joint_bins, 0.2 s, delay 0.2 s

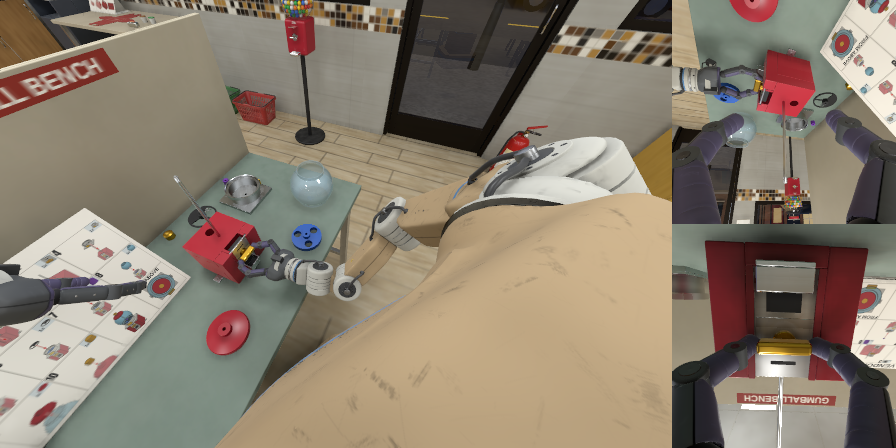R joints 35 20 -109 72 60 -21 -35, 477 -96 87, 91 37 -18, -38 93 0, 43, tips 0 -30 145, 0 30 146. L joints 106 33 -88 121 -70 -4 43, 408 106 334, 34 -37 -87, 74 68 0, 76, tips 0 47 146, 0 -45 147. Torso joints 563. Base. Head -44 53. Camera 70 -51 664, 43 -42 -80, -70 -71 0

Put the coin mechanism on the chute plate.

128 128 128 128 128 128 128 112 128 123 128 128 132 128 128 128 128 128 128 128 128 154 128 128 128 128 128 128 128 128 128 128 128 128
